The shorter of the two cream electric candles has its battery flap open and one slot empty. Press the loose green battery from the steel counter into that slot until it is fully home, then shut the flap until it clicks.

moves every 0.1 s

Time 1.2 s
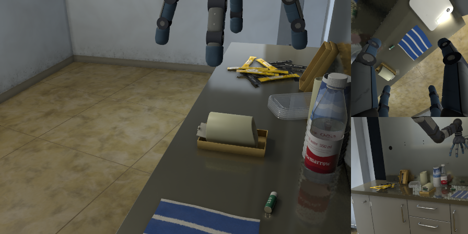C526 R519524363502600496404503527150t500414647i586500647m500586647r414500647e464484398

hold
B503503500
B509511500
B518522500
B527533500
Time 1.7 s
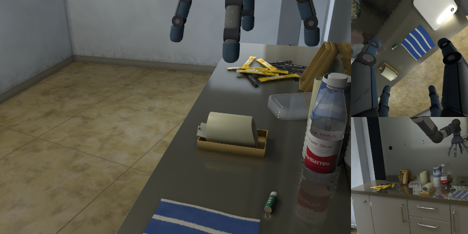C526 R526524368502600496404503527150t500414647i586500647m500586647r414500647e469484402

B533540501
B536544501
B537545500
B536544500
B532539500
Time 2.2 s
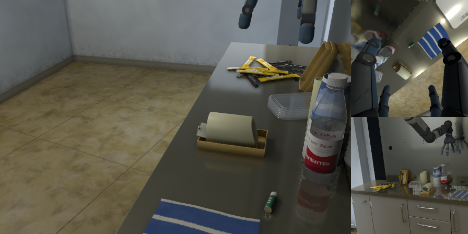C526 R552524386502600496404503527150t500414647i586500647m500586647r414500647e494484419

B526531500
B518521500
B509511500
hold
hold
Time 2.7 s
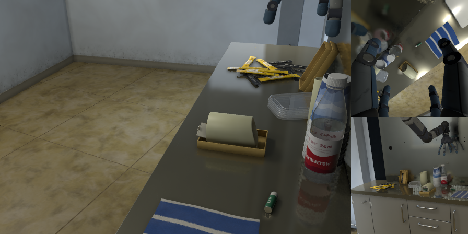C526 R561524392502600496404503527150t500414647i586500647m500586647r414500647e505484427

hold
hold
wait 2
Ri506500498r494500498
Ri516500492r484500492
Ri516500491r484500491
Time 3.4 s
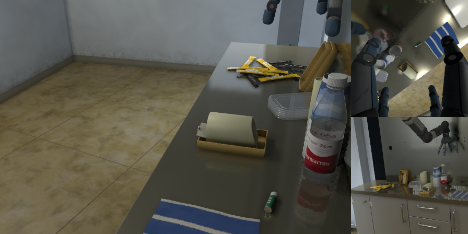C526 R560524391502600496404503527150t500414647i595500643m500586647r405500643e505484426

Ri522500485r478500485
Ri516500489r484500489
Ri512500491r488500491
hold
Ri501500499r499500499
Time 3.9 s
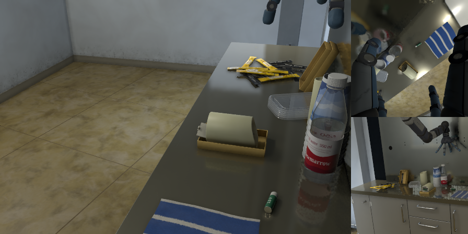C526 R560524391502600496404503527150t500414647i613500631m500586647r387500631e505484426

Rt500502500m500498500
R499501501498497498500t500505500m500495500
R497502503496492495500t500508500m500492500
R493505508494485491500t500510500m500490500
R490507511490476489500t500510500m500490500
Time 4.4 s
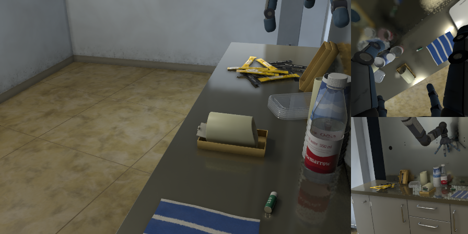C526 R559525393513599490401514509135t500424647i613500631m500575647r387500631e500490430

R486510516486467490500t500508500m500489500
R485512519484460492500t500506500m500489500
R484514520483457495500t500505500m500496500
R484514520482456498500t500506500m500496500
R484515520480456500500t500499500i501500499m500495500r499500499
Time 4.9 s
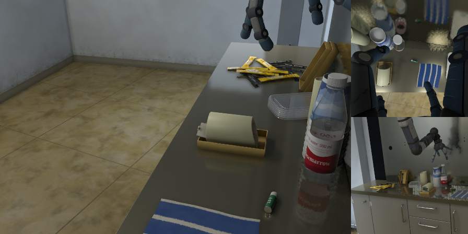C526 R551532404536591480427514433114t500435647i613500631m500565647r387500631e478505445

R483516519479457502500t500509501i499500501m500478499r501500501
R483517519479458504500t500499500i502500498m500499500r498500498
R484517520479458506500t500502499
R484517520478458507500t500500499m500509500
R485517520478458507500t500501499i503500497m500505499r497500497
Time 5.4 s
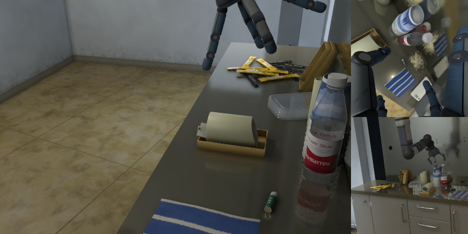C526 R542541414546586477500474403108t500437647i612500631m500561647r388500631e458509456

R485518520478459508500
R485519519478459508500
R485519519477459508500
R485520520477459509500
R485520520476460509500
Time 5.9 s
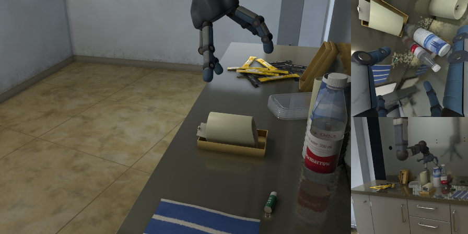C526 R534552425550584479569446451110t500437646i613500631m500563646r388500631e442509464

R485520518476460509500
R484520518476459510500
R486520518476459509500
R486520518477459509500
R486521517477460509500
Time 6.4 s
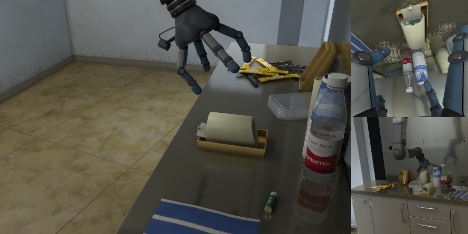C526 R526563435552583481582458538110t500437646i613500631m500563646r388500631e430506464

R486521517477460508500
R486521517477459508500
R487520516478461508500
R489518514480465507500
R492512510486475505500
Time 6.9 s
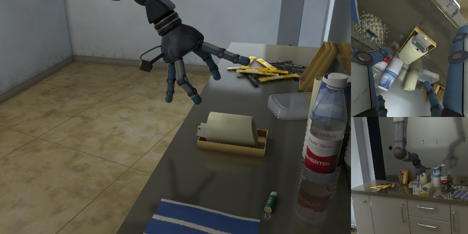C526 R519574444553584484537495593110t500437646i613500631m500563646r388500631e422504461

R495507506492485503500
R499503502496493501500
R500501501
hold
R500500500
hold
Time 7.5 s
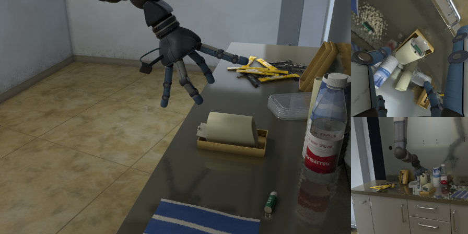C526 R518575445553583484528500596110t500437646i613500631m500563646r388500631e421503459

hold
R504505499500501504500t500503500i502500498m500497500r498500498
R509511497499501508500t500506500m500494500
R518518495499501514500
R520526493499501518500m500494500
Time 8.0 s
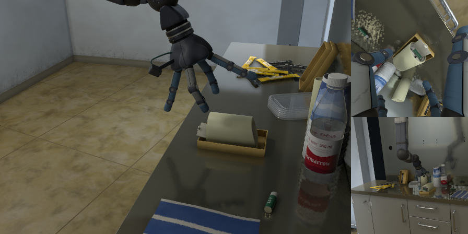C526 R523581443539590483529506596100t500442646i612500632m500558646r388500632e431507458

R520526495499501516500
R512524497499501512500
R506521498499500507500t500501500
R502520499t500502500
R499518500t500499500m500499500
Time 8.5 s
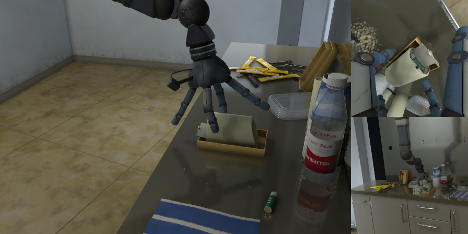C526 R527594441525595481528512595095t500444646i612500632m500555646r388500632e451509459

R500516500t500501500i504500496m500500501r496500496
R500512500
R500507500t500502500i503500497m500498500r497500497
R500503500t500505501m500495500
R500501500t500505500
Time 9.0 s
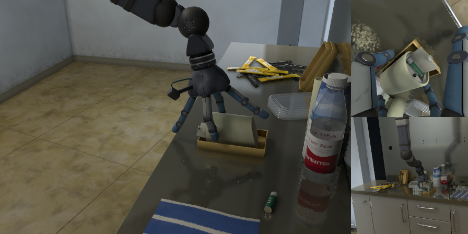C526 R527599442525595481528511595091t500447647i612500632m500554647r389500632e453510459

Rt500505500m500501500
Rt500505500i503500497m500501500
Rt500505500
Rt500505500
Rt500505500
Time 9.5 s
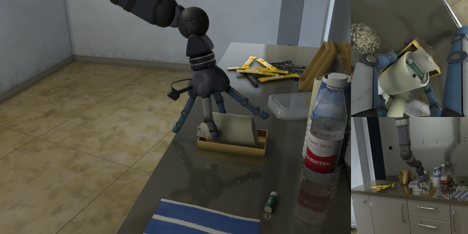C526 R527599441525595481528511595084t500454647i611500632m500555647r389500632e453510459

Rt500505500
Rt500505500
Rt500505500
Rt500502500m500496500r497500497
Rt500509498i502500498m500485498r499500499
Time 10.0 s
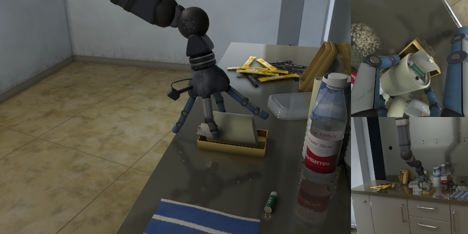C526 R527599442525595481528511595077t500461647i611500633m500554647r389500632e453510459

Rt500516495i499500501m500472495r502500501
Rt500519493i496500503m500469492r504500503
Rt500518493i495500504r505500504
Rt500523491i494500504m500468490r503500502
Ri494500504r502500501
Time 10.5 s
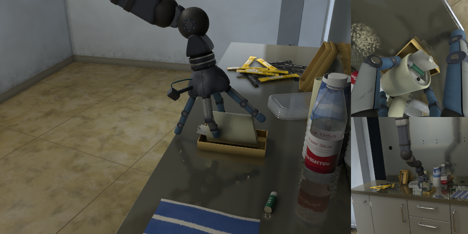C526 R527599441525595481528511595067t500464646i604500638m500548646r397500639e453510459

Rt500522492i495500503r502500501
Ri494500504m499467490r504500503
Ri494500504r506500503
R500499500
R500495500i498500501r501500501
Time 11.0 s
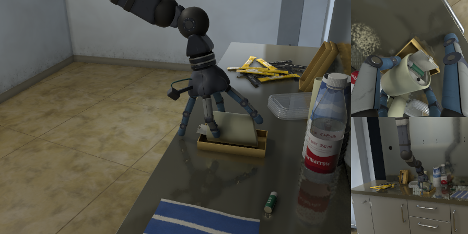C526 R527599441525595481528511595067t500465646i597500643m500548646r404500642e453510459

R500491500r504500502
R500484500501502499500
R500478500501504498500i499500500m500467490r498500498
R499476500504509497500
R501476500507515494500i498500501m498467490
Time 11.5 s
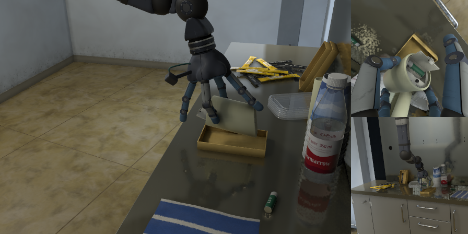C526 R527588442527595483538506592067t500465646i595500643m501548646r405500644e448509459

R502480498510523492500i496500502
R505484498513530491500
R508489497515535490500
R510492497515537489500
R511493497516538489500
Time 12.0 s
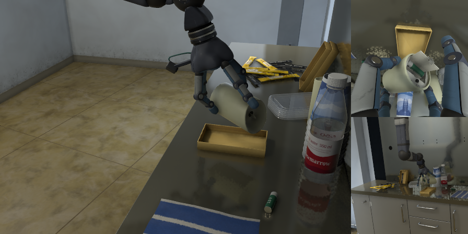C526 R531581440535593488583475551067t500465646i592500645m500548646r404500643e445509460

R512493497517539489500
R512493497516540489500
R512494497516539490500
R512495497518538490500
R511496497519538489500
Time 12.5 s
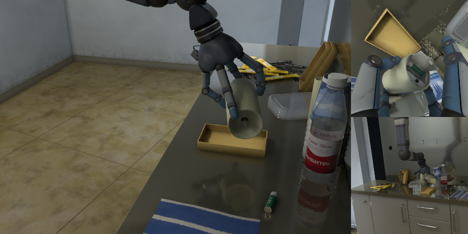C526 R538578439545589488584454472067t500465646i591500645m500547646r404500643e446509460

R509497498520538489500
R509498498521537490500
R510499497521536489500
R510499497521536489500
R509499498522536489500
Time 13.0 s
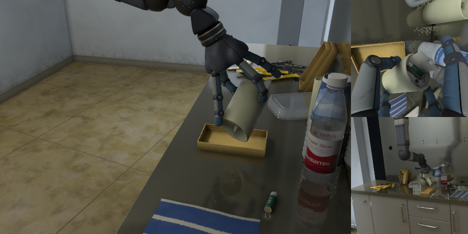C526 R544577437554583488532466411067t500465646i591500645m499547646r404500643e447509461

R510498498522536489500
R509499498521535490500
R508501498519532491500
R506505499513524493500
R504508499508515496500i499500500m501467490
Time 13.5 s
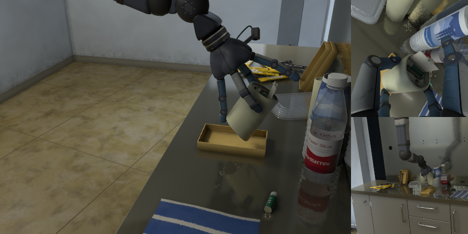C526 R548579436559579483475498403067t500465646i591500645m499548646r404500643e448509460

R502511500504507498500
R500512500
R499510500
R500506500
R500503500
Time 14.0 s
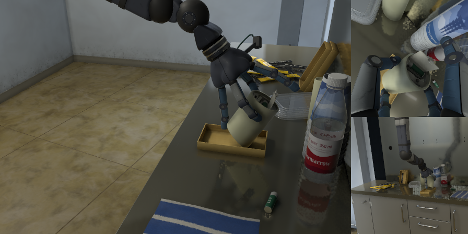C526 R549583436560578482471500404067t500465646i590500645m501548646r404500643e450509459

hold
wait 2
R499502500t500519493i499500500m498471492
Rt500515496m498477495
R497503500t500511497m498482497
R494504501t500509498m498486498
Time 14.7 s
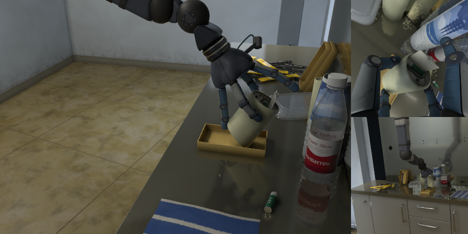C526 R549583436560578482471500404068t500464646i589500645m501548646r404500643e450509459

R488503503t500508498m498488498
R481503505t500507499m497490499
R478504506t500506499i501500500m497492499
R479505506i502500499r494500496
R482505506i504500499m497493499r493500496
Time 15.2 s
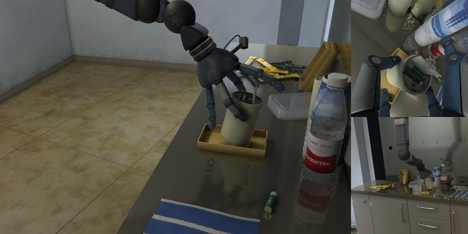C526 R540584439560578482471500404068t500464647i590500645m500548646r404500643e442509460

R483505505t500505498i504500498m498494499r493500495
R486505504t500505499i505500498r493500495
R489505504t500504499i504500498m501494500
R491505503i504500498r501500500
R490506503i503500498r502500501
